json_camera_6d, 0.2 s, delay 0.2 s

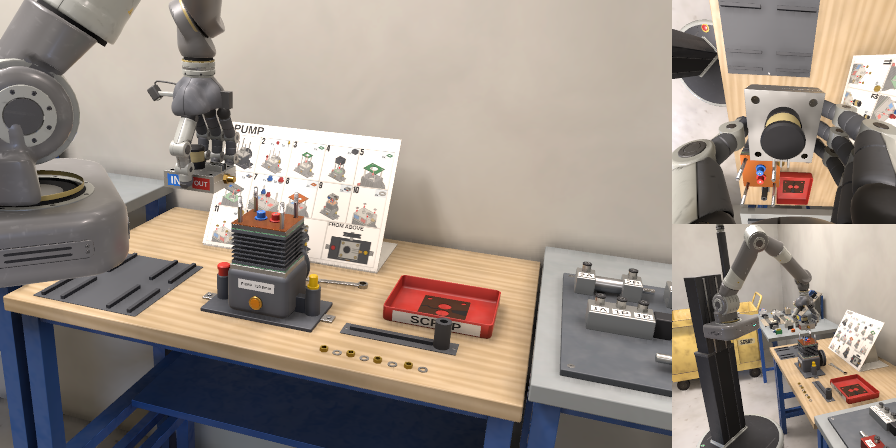R -256 -105 1288, -4 94 33, 32 -30 90, 83, tips 0 -56 176, 30 51 178, 0 51 178, -30 51 178. Base. Camera 1354, 4 -94 -33
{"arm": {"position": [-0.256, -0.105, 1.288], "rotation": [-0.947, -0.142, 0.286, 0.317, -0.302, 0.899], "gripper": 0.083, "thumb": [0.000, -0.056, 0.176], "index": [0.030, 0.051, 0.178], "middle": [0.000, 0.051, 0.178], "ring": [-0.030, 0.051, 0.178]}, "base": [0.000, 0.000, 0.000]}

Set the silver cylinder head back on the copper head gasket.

{"arm": {"position": [-0.181, -0.130, 1.226], "rotation": [-0.947, -0.141, 0.288, 0.319, -0.297, 0.900], "gripper": 0.069, "thumb": [0.000, -0.019, 0.169], "index": [0.030, 0.030, 0.176], "middle": [0.000, 0.030, 0.176], "ring": [-0.030, 0.030, 0.176]}, "base": [0.000, 0.000, 0.000]}
